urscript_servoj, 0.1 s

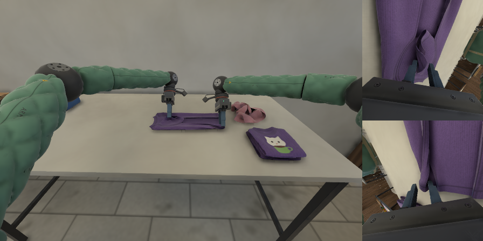R joints 103 40 -110 87 -52 105 -42, 762 -238 32, -62 3 -79, 79 -4 -62, 28. L joints 102 15 -113 64 134 -105 -47, 849 32 36, -61 3 -79, -79 4 61, 28. Torso joints 462. Base. Camera 155 -6 442, 85 -3 -53, -4 -100 0
servoj([1.7898, 0.6906, -1.9156, 1.5106, -0.9062, 1.8280, -0.7264]) # right
rq_move(190) # right
servoj([1.7811, 0.2596, -1.9755, 1.1240, 2.3463, -1.8407, -0.8252]) # left
rq_move(189) # left
set_torso([0.462])
set_base([0.000, 0.000, 0.0000])

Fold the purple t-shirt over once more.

servoj([1.7912, 0.6925, -1.9138, 1.5152, -0.9042, 1.8294, -0.7231]) # right
servoj([1.7833, 0.2621, -1.9725, 1.1292, 2.3478, -1.8421, -0.8199]) # left
set_base([0.000, 0.000, -0.0004])
